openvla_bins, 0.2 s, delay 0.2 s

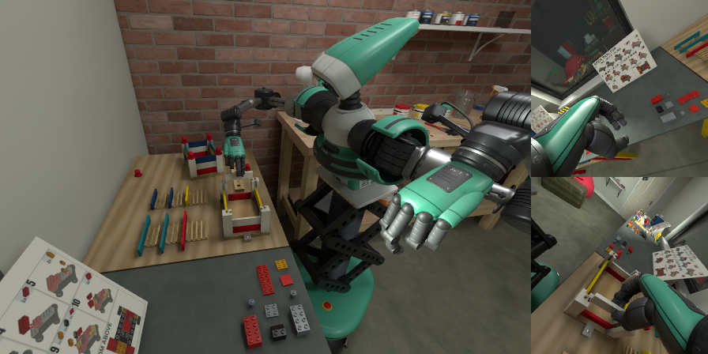R -100 -17 952, -3 88 47, 21 46 -86, 3, tips 15 38 124, 24 55 126, 7 56 125, -10 43 56, -22 42 51. L 215 98 388, -4 86 52, 93 -16 33, 16, tips 15 -31 124, 24 -62 125, 6 -62 125, -10 -40 66, -22 -39 60. Base. Camera 1385, 3 -86 -52

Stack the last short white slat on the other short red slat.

128 131 130 128 128 128 0 128 128 128 128 128 128 128 128 128 128 128 128 128 128 128 128 128 128 128 128 128 42 128 128 128 128 128 128 128 128 128 128 128 128 128 128 128 128 128 128
